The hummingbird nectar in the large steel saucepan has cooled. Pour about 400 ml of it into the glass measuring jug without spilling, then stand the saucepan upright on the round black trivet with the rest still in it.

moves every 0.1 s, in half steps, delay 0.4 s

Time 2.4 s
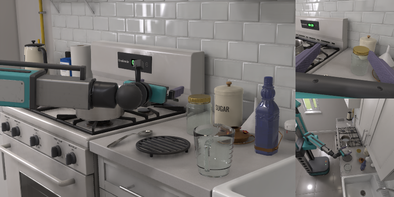C513 R509575630535508593592512464128e460567567

hold
R498498507499498501500
R495496515496496501500
R488494532491492502500
R480490547488490505500
R472482565483486507500
R466476579477482507500
R461474585473482508500
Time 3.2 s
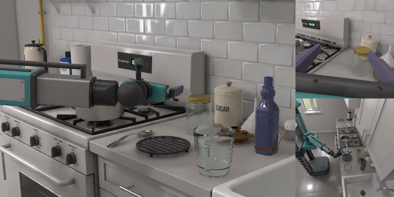C513 R508575632534511594593512465128e460566568

R454472586470482508494
R453472582468484509500
R450474576465486509480
R452482569465490509500
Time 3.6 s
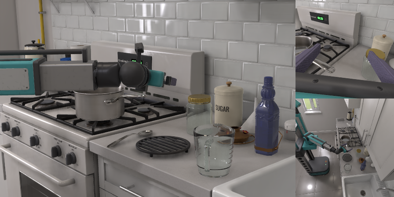C513 R502571646523525594596513474128e461556578

R451488562465494509465
R453496555465496509500
R455504548465498509484
R458514543465502509500
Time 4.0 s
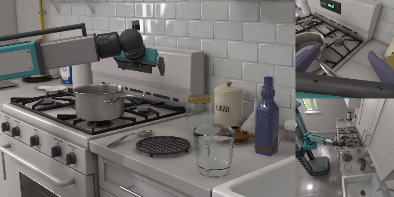C513 R492566662511548587597514481126e461538596

R458520537464504508485
R458522531464506508500
R462526526464508508486
R466524522466510506500
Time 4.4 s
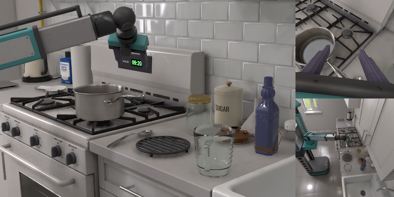C513 R483566673505568573597515479078e456524614

R468520518466510504491
R472514514472510501500
R477508510476510500500
R484504506483508499500
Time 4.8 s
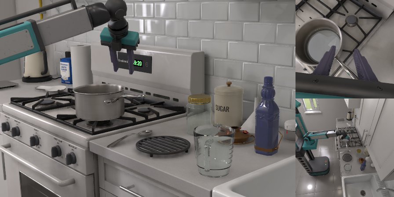C513 R475571680504585553594514470049e450518632

R490500504489506499500
R494500502494502500500
R499500501497500500500
hold
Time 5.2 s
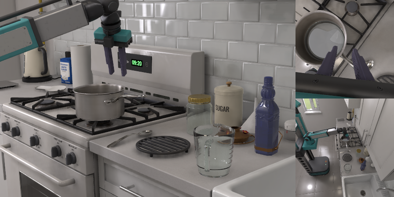C513 R469573682507594535592508461040e444515646

hold
R501508504
R504520510
R507538517500498500500
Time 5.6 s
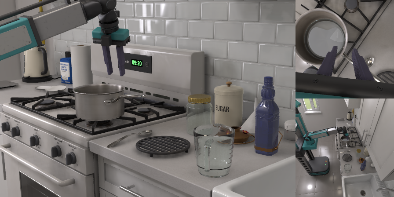C513 R468573683508595531591506459040e442514649

R510552523500496500500
R511560525500496500500
R510562526500496500500
R508564525
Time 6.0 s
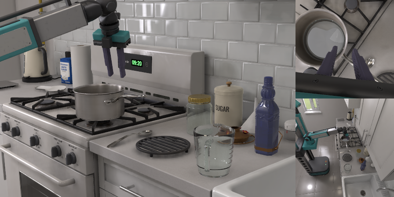C513 R469576684508595531591506459040e443516650

R506564522
R506562519
R504558520
R502550517
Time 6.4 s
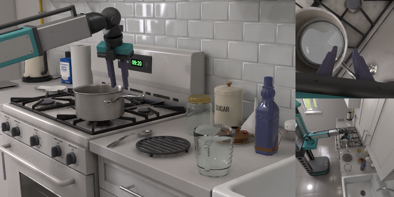C513 R471588689506595531592506462040e445525655

R502540514
R502528509
R502516506
R501508501
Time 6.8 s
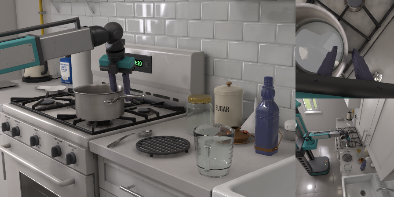C513 R472601693506595531592506462040e446537658

hold
hold
R500500500500500500460
hold
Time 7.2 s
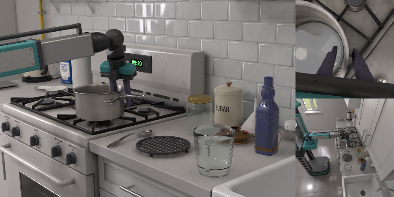C513 R472606695507595531592506462040e447542660

hold
hold
hold
hold
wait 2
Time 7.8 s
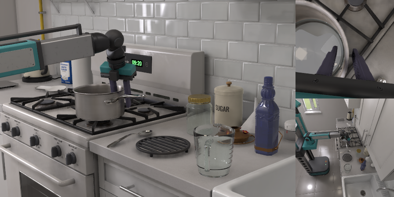C513 R472607695507595531592506462032e447542660

R500496500
R500492500
R500486500
R500478500
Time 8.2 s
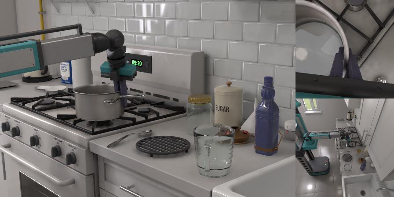C513 R472607695506595531592507462008e447542660

R501470499
R501462499
R499458499
R493456498
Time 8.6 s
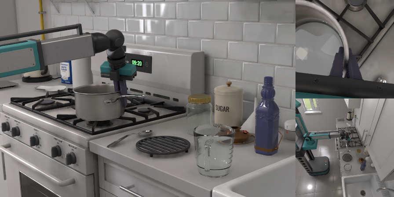C513 R472606695506595531592506462008e447542660

R492450497
R493456498
R496470498
hold
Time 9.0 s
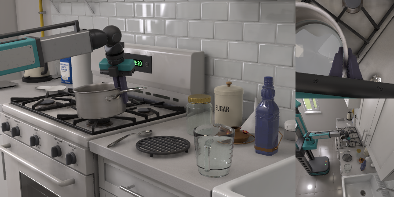C513 R473602695511595529592501462009e444538661

hold
R493486498503500516500
R493486498505500517500
R495486497505500517500
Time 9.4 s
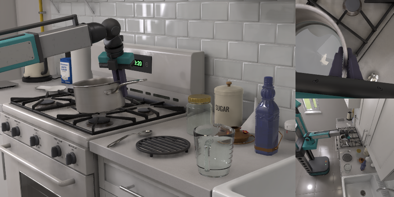C513 R473597695511595530593501462009e444534660

hold
hold
R496486498503500513500
hold
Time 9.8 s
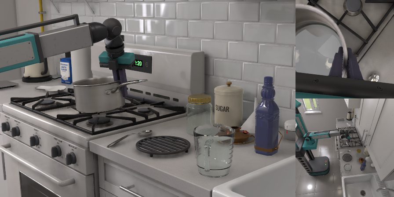C513 R473596695509595530593503462009e446533660

R496486496502500514500
R498484489501502513500
R501480480501504513500
R506474471502506511500
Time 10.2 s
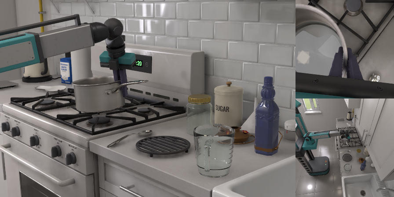C513 R473597695508595531593505462009e446534660

R511470461503506513500
R517464453502506511500
R522460443502508511500
R527454434504512510500
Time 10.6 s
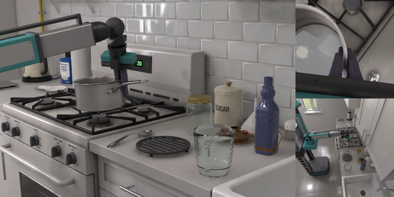C513 R474596693507595530592505461009e448533659

R529452424504514510500
R533448417504514510500
R535446413502514511500
R535446413502514511500
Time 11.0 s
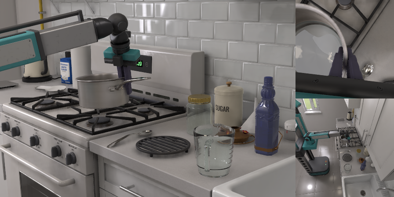C513 R478591684508595529590506457009e451529652

R535448413502516509500
R535452413502516509500
R535456410502516509500
R537460409502516509500
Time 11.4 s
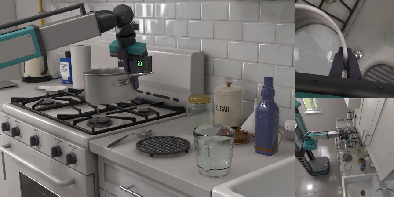C513 R486583668510595529586506449009e456522638

R538462407502516506500
R538468405502516506500
R540472403502516506500
R539476402502516506500
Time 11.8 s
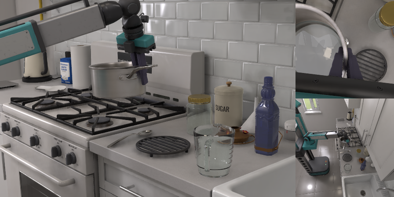C513 R494576650513596526580506440009e461515624

R539476402501516504500
R539478402500518506500
R539478402501518507500
R537480403502516506500
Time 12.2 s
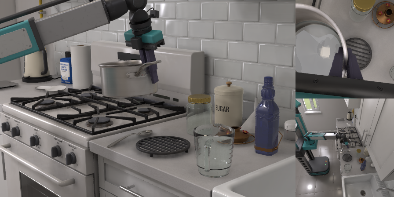C513 R503572630518596522572503431009e467512610

R536480402501516504500
R536480402501516504500
R536480404502518506500
R536480404502518506500
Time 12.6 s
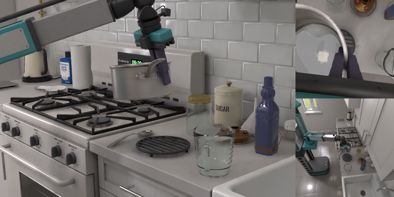C513 R512570610523596516563498423009e472510596

R536478404503516503500
R536478404503516503500
R534480406501516504500
R535480407502516506500
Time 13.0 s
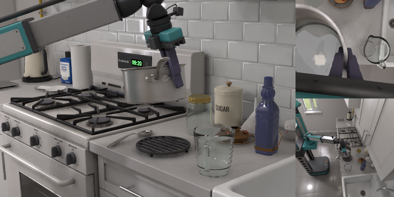C513 R521569589526596510554494416009e478508582

R533478407504516504500
R531478406503518503500
R530478407503518503500
R534480409503516503500
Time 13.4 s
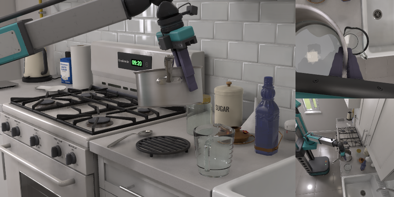C513 R529567569529596502544489411009e485507569

R534478411504516504500
R531478408503516503500
R529478415503516503500
R526478424503514503500
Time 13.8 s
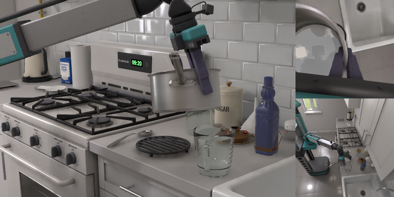C513 R537565549530595494532484407009e492506557

R524476436500512503500
R517472447499510501500
R512470460497508503500
R509470474497506503500
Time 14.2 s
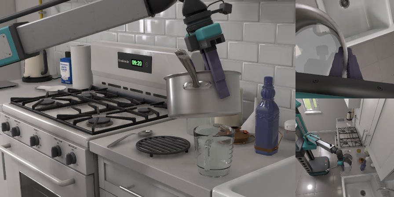C513 R545564530530595486521480404009e500504544

R505472485497504503500
R500474497499502501500
R497474503499502501500
R494476508501500501500
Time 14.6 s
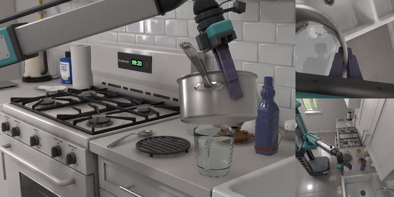C513 R550562517529593477513472405009e506503539

R494480511506500500500
R494482511510500499500
R495484507510500499500
R494484505
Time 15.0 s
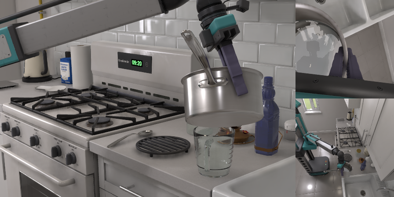C513 R552559515529590468511463408009e507502542

R493486504508500501500
R494486505
hold
R496486504510500502500
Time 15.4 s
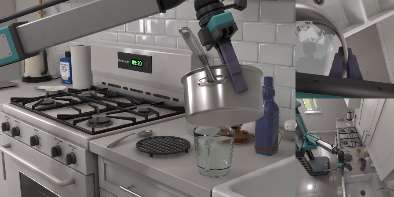C513 R552558516531589467510462408009e506502544

hold
hold
hold
hold
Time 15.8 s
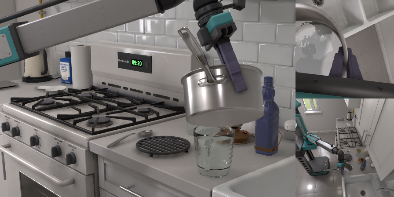C513 R552558516532588466510461408009e505502544

hold
hold
hold
hold
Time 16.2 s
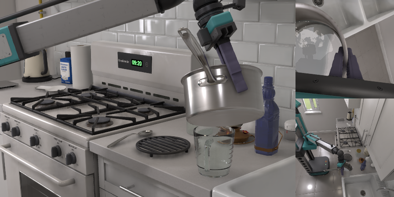C513 R552558516533588467510462408009e505502544

hold
hold
hold
hold
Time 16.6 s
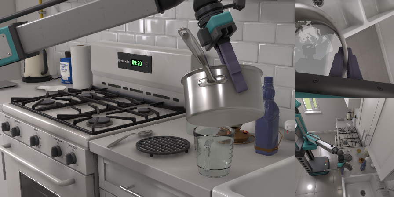C513 R552558515533588467510462408009e505502544

hold
hold
hold
hold
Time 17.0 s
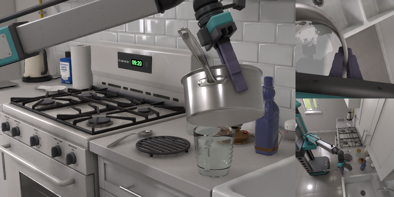C513 R552558516533588467510462408009e505502544

hold
hold
R496484504507500502500
R498482504501500501500
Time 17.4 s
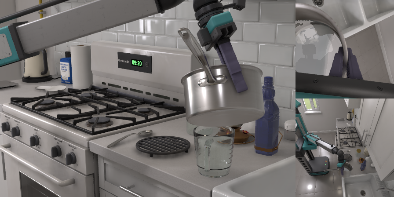C513 R552558516533588467510462408009e505502544

R500484506496500501500
R499490508493500501500
R496492511490500501500
R494490514490500501500
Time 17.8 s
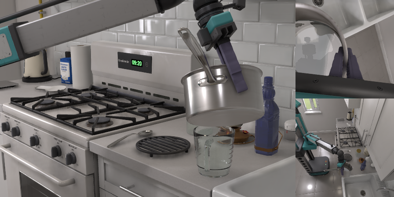C513 R552557515533588466510461408009e505502544

R492484518491500502500
R492478518491500502500
R493476517490500501500
R492478518490500501500
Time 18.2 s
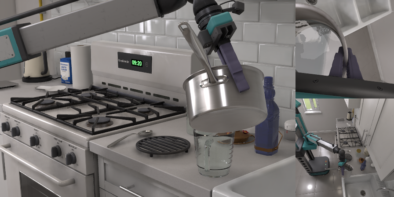C513 R553558516534583456509450414009e505506551

R492482515494500502500
R494484511500500503500
R495484507504500502500
R495484507503500500500
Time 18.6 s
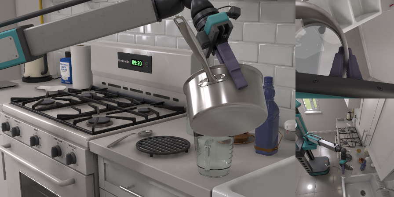C513 R553556519535576445508440421008e504509560

hold
R494488508501500501500
hold
R493486507504500502500
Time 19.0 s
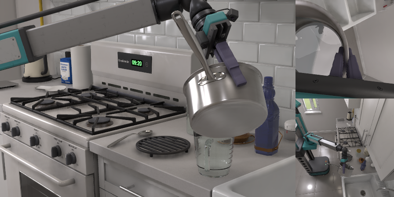C513 R553555520535573441508435425008e504510564

R494484505504500502500
R493484507501500501500
R494486508
R494488508503500503500
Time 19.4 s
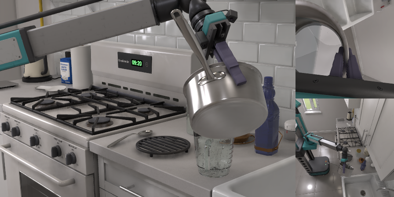C513 R553555521535571439508432427008e503511566

R495486507504500502500
R495486507501500501500
R494486508
R494488508501500501500
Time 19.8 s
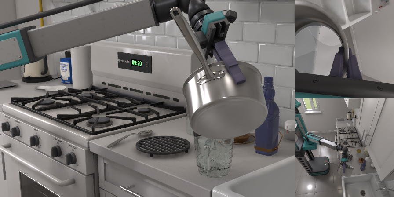C513 R552554521535569437508431428008e503511567

R495486507
R495486507501500501500
hold
R493488507501500501500
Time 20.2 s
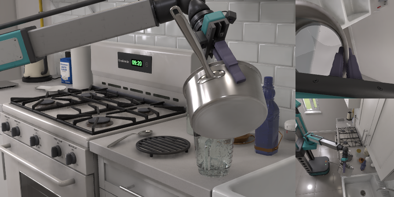C513 R552554522535568435508429430008e503512569

R494486505
R495486507501500501500
R495486507
R494488508501500501500
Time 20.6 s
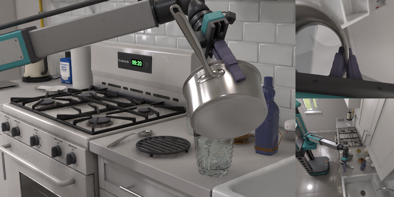C513 R552553523535566434508428431008e503512570

hold
R494488505501500501500
R495488507
R495488507501500501500
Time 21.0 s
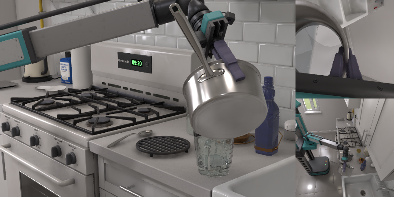C513 R552553523536565433508426433008e503513572

R495488507501500501500
R495488507501500501500
R494488508501500501500
R494488508501500501500
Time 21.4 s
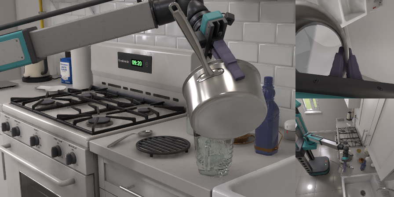C513 R552553524536564432508425434008e502513573

R495488507501500501500
R495488507501500501500
R495488507500500500500
R495488507
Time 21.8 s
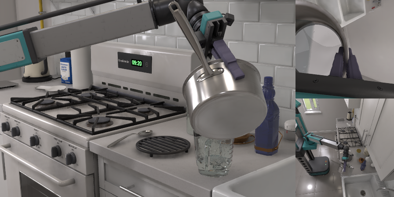C513 R552552524536562430507424435008e502514574

R495488507501500501500
R494488505500500503500
R494488505499500501500
R495488507
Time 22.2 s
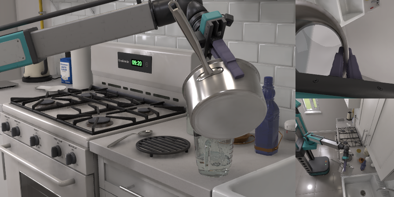C513 R552552525536561429507423437008e502514576

R495488507501500501500
R495486507499500501500
R495488507
R495490507
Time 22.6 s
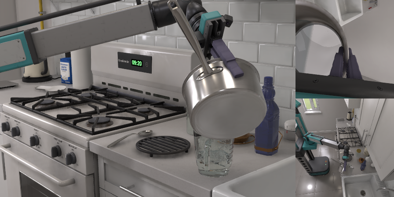C513 R552551526536559428507421439008e502515577

R495490507501500501500
R495488507499500501500
R495488507
R495488507499500501500
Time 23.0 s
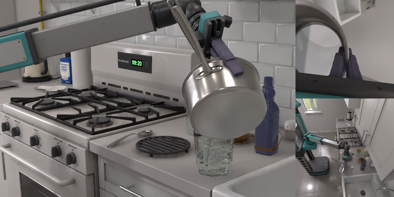C513 R552551527536557426507420441008e502516579

R495488507
R495490507499500501500
hold
hold
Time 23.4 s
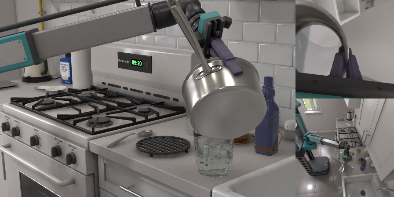C513 R552551527536556425507419442008e502516580

R496494493511500501500
R497500481521500503500
R497508473528500505500
R499512469531500505500
